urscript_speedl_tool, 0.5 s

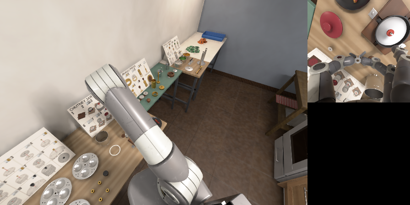R -186 863 557, -12 97 20, 7 21 -97, 15, tips 0 -23 158, 30 96 175, 0 16 160, -30 100 174. Base. Camera 976, 0 74 67, 100 0 0

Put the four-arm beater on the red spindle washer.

speedl(in_tool([0.114, 0.159, 0.021, -0.41, 0.19, -0.07]), a=5)
rq_move(255)
set_thumb([0.000, 0.000, 0.000])
set_index([0.000, -0.002, 0.002])
set_middle([0.000, 0.000, 0.000])
set_ring([0.000, -0.009, 0.003])
set_base([0.000, 0.000, 0.000])
